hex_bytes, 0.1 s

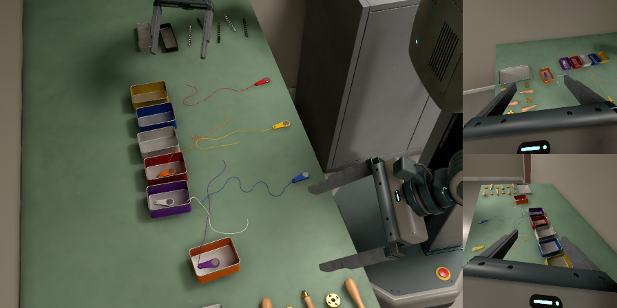R -143 873 1003, -12 57 -81, -99 2 16, 116. L 149 782 446, -74 67 8, -6 -18 98, 128. Camera 1896, -1 79 61, 100 1 0

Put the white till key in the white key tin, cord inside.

82C7E88BC7897FB8712EA800800800800800800000
